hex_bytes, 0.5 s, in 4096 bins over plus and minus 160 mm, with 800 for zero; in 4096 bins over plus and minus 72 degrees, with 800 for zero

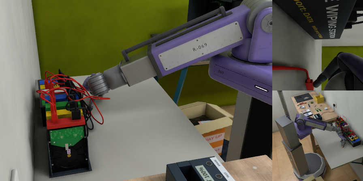R -147 579 1176, 34 68 65, -80 -16 58, 0, tips 15 35 122, 16 61 122, 6 36 87, -9 31 79, -18 32 70. Base. Camera 604, 1 43 90, 100 -2 0

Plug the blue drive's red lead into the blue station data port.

81B84C811800800800FF0800800800800800800800800800800800800800800800800800800
